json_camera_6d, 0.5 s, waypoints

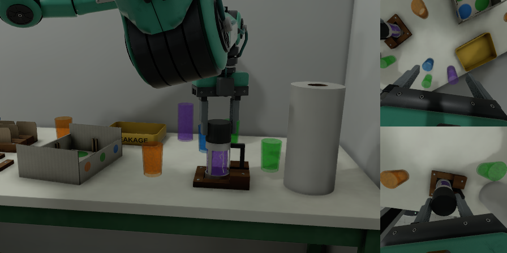R 61 4 826, -1 97 25, 97 -5 23, 53. L -40 -154 1009, -1 97 25, -65 -20 74, 110. Base. Camera 326, 1 -97 -25
{"right": {"position": [0.061, 0.004, 0.826], "rotation": [-0.236, -0.242, 0.941, 0.972, -0.046, 0.232], "gripper": 0.053}, "left": {"position": [-0.040, -0.154, 1.009], "rotation": [-0.762, 0.149, -0.630, -0.647, -0.196, 0.737], "gripper": 0.110}, "base": [0.000, 0.000, 0.000]}

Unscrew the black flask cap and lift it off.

{"right": {"position": [0.061, 0.005, 0.826], "rotation": [-0.295, -0.235, 0.926, 0.955, -0.060, 0.289], "gripper": 0.045}, "left": {"position": [-0.040, -0.154, 1.009], "rotation": [-0.762, 0.148, -0.630, -0.647, -0.197, 0.737], "gripper": 0.110}, "base": [0.000, 0.000, 0.000]}
